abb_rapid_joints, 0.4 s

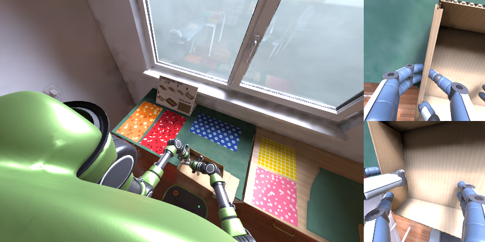R joints -34 -10 84 61 -53 94, 322 75 57, 0 29 -96, 0 -96 -29, 126, tips 0 -73 147, 12 73 147, -12 74 147. L joints 0 -12 87 41 -79 80, 361 152 37, 0 0 -100, 0 -100 0, 6, tips 0 14 146, 12 -9 144, -12 -10 144. Torso joints 775. Base. Camera 94 32 1010, 50 25 -83, 45 -89 0
T_ROB_R: MoveAbsJ [-34.1,-9.9,83.7,60.7,-52.6,94.2], vmax, fine, tool0;
T_ROB_R: g_MoveTo 126.1;
T_ROB_R: Set_thumb [0.0,-72.6,146.7];
T_ROB_R: Set_index [11.5,73.4,146.6];
T_ROB_R: Set_middle [-11.5,74.1,146.7];
T_ROB_L: MoveAbsJ [0.2,-11.8,87.3,40.8,-79.4,80.4], vmax, fine, tool0;
T_ROB_L: g_MoveTo 5.8;
T_ROB_L: Set_thumb [0.0,13.5,146.1];
T_ROB_L: Set_index [11.5,-8.6,144.3];
T_ROB_L: Set_middle [-11.5,-10.1,144.4];
Set_torso [775.4];
Set_base [0.0,0.0,0.0];

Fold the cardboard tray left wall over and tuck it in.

T_ROB_R: MoveAbsJ [-35.7,-9.1,82.6,56.7,-51.6,97.4], vmax, fine, tool0;
T_ROB_R: g_MoveTo 115.1;
T_ROB_R: Set_thumb [0.0,-61.7,149.7];
T_ROB_R: Set_index [11.5,73.5,146.5];
T_ROB_R: Set_middle [-11.5,73.6,146.2];
T_ROB_L: MoveAbsJ [0.0,-11.9,87.8,40.8,-79.4,80.8], vmax, fine, tool0;
T_ROB_L: g_MoveTo 0.0;
T_ROB_L: Set_thumb [0.0,3.6,142.1];
T_ROB_L: Set_index [11.5,5.0,137.3];
T_ROB_L: Set_middle [-11.5,7.1,135.3];
Set_base [-0.1,0.0,0.0];
